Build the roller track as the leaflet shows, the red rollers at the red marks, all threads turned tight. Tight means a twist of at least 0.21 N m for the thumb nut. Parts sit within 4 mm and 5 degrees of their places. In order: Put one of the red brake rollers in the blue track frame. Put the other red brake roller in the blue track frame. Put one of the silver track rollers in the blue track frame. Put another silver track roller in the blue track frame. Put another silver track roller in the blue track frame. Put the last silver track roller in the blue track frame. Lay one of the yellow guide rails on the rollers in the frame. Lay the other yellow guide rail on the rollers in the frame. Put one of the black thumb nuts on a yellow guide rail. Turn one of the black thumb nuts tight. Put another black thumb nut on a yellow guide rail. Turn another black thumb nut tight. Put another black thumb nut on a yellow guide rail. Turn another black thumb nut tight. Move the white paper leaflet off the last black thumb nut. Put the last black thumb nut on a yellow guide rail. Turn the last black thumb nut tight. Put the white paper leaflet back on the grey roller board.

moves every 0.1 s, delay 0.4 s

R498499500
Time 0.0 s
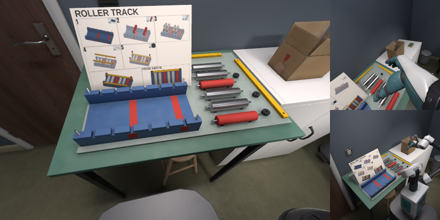C552 R572505320461567563585500553096t515488623i521606624m504606625r487607622l472604602e610503216

hold
Ri501500500r500489501l500498501
Ri502500500m501500500r500458494l502476507
Rm502500500r502436467l506446496
Rm502500500r503447447l507438468
Ri501500500r502475452l504460454
Rl502486464
Rr500500493
Rr500500498l501500497
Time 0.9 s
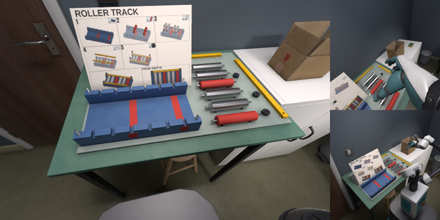C552 R572505320461567563585500553096t515488623i523605624m505606625r488565615l474579609e610503216

R499496500l501500498
R499492499r500500499l501500498e503497501
R499486499e504490500
R498480498l500500498e504482499
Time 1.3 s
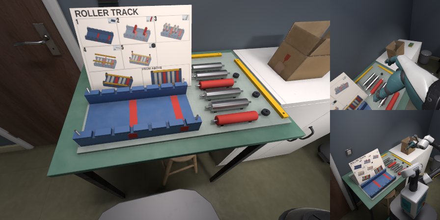C552 R572505320461567563585500553096t515488623i524605624m506606625r490540568l478538564e610503216

R498476499e503478499
R498472499e501474498
R499470500l500501499e500472497
R498474501501500500500e502475499
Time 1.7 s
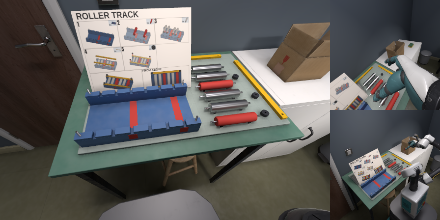C551 R572504321461567563585500553096t515488623i524605624m506606625r490540566l479538562e610503217

R498477501e503478500
R498478501500500500500e503478500
R498477501e502477500
R498477502e502477501
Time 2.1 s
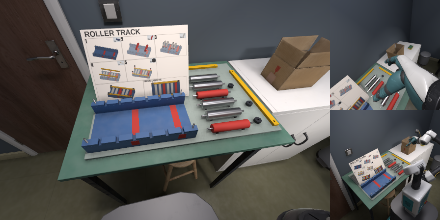C549 R571504324461567563585500553096t515488623i524605624m506606625r490540566l479538561e608500219

R498479502e503479501
R498480501e504480501
R498479501e504480501
R498477501e503479501
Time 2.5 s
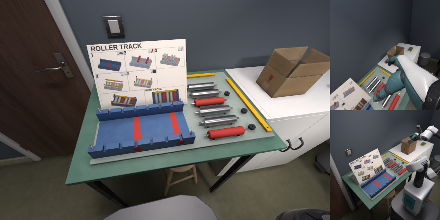C548 R570504328461566564585500553096t515488623i524605624m506606625r490540566l478539560e606500222

R498477502e503478502
R498477502e503478502
R498479502e504480502
R498480502e504481502
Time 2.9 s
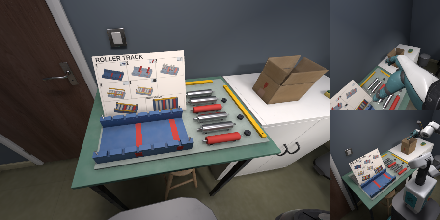C546 R569505331461566564585500553096t515488623i524605624m506606625r490540566l478539560e606500224

R498479502e503480502
R498479502e503480502
R498481501499500500500e505482503
R498485501e508486504
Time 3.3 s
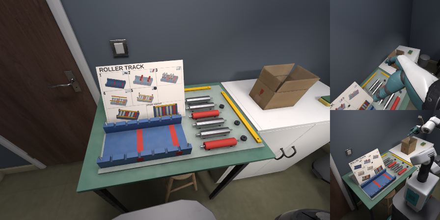C545 R569506333461566564585500553096t515488623i524605624m506606625r490540566l478539560e605499225

R498490502e507492504
hold
hold
hold
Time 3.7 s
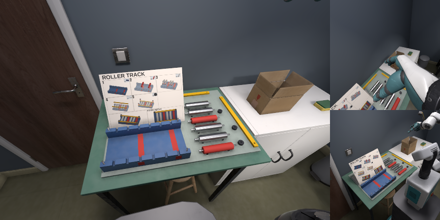C545 R569507334461567563585500553096t515488623i524605624m506606625r490540566l478539560e605499226

hold
hold
hold
R498498501 B498503502
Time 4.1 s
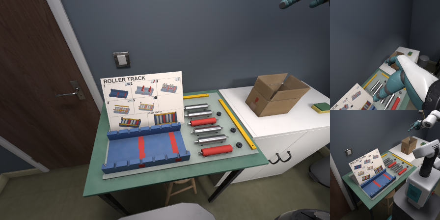C545 R569509335461567563585500553096t515488623i524605624m506606625r490540566l478539560e606500227

B493510508
B486518516
B480526523
B475533528
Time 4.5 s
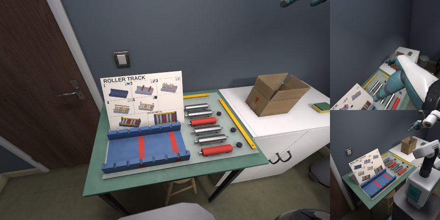C545 R569508335461567563585500553096t515488623i524605624m506606625r490540566l478539560e606500227

B471538532
B469540534
B468541535
B470538533
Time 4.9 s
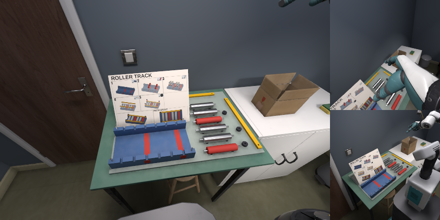C545 R567509334460567563585501553096t515488623i524605624m506606625r490540566l478539560e603499225

B472535530
B477530526
B482524521
B489515513
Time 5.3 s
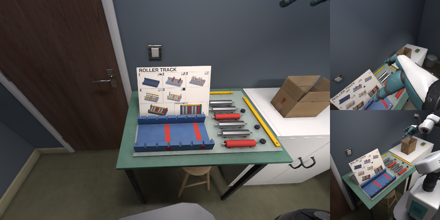C545 R568508334461567563585500553096t515488623i524605624m506606625r490540566l478539560e606500227

hold
hold
hold
hold
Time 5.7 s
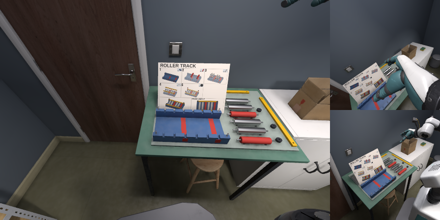C545 R569508335461567563585500553096t515488623i524605624m506606625r490540566l478539560e607500229

hold
hold
hold
hold
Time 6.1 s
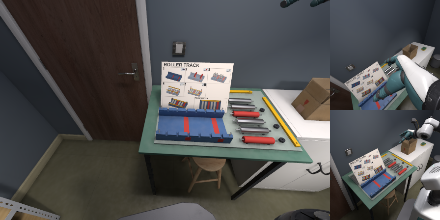C545 R569509335461567563585500553096t515488623i524605624m506606625r490540566l478539560e606500228

hold
hold
hold
R497499501
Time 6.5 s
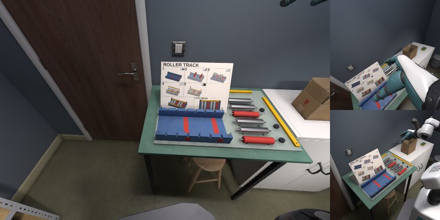C545 R568508334461567563585500553096t515488623i524605624m506606625r490540566l478539560e605499227

R494499502500499501500
R491501506501498504500
R488503511501497508500
R485505515501496511500
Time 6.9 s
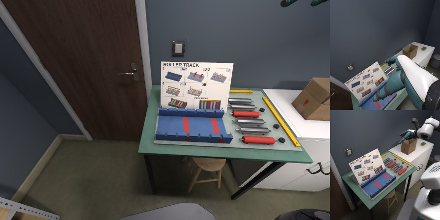C545 R569508335461567563585500553096t515488623i524605624m506606625r490540566l478539560e606500227

R482506518501495515500
R477507520502494519500
R473507522502493523500
R472508523501493526500
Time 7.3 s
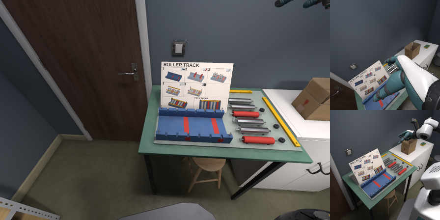C545 R566509337455564563583504555096t515488623i524605624m506606625r490540566l478539560e607500229

R471507524500493530500
R471507524499494534500
R474506524498495538500
R477506524496496541500
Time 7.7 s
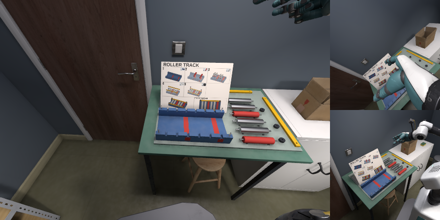C545 R557512344436548560575524562096t515488623i524605624m506606625r490540566l478539560e611504237

R483505524494497544500
R489506524492499547500
R497508525491501549500
R506511527490503551500
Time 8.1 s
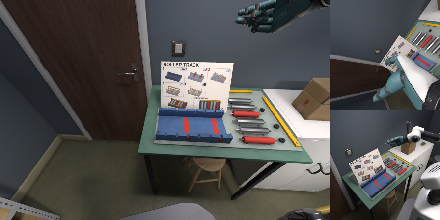C545 R545514353416513553550555567096t515488623i524605624m506606625r490540566l478539560e617513250

R515516528488504552500
R524522528487506553500
R532530527486508553500
R539539525485510554500
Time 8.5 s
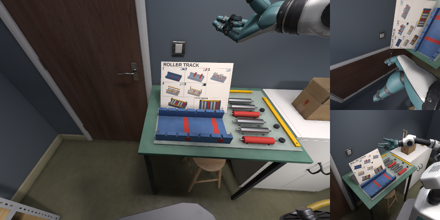C545 R542515363423463553504580560096t515488623i524605624m506606625r490540566l478539560e622530262

R544548521485512552500
R547558516486514551500e491560494
R548566510487516549500e489556489
R547571503488517546500
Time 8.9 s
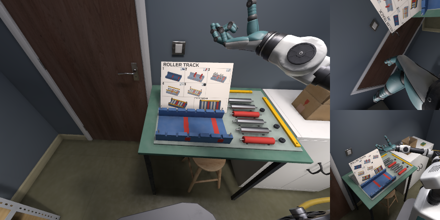C545 R554523375470432567448570549096t515488623i524605624m506606625r490540566l478539560e624553268

R546577496488519544500
R543578488488520541500
R539579481489521538500
R534577475491521534500
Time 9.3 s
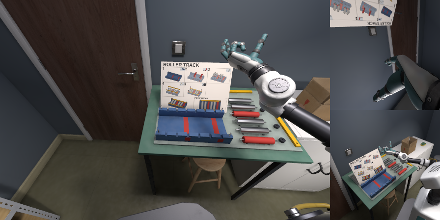C545 R573543382524443579421535550096t515488623i524605624m506606625r490540566l478539560e621576266

R528573470492521530500
R523567467492521526500
R518559467493519522500
R514552468494518519500
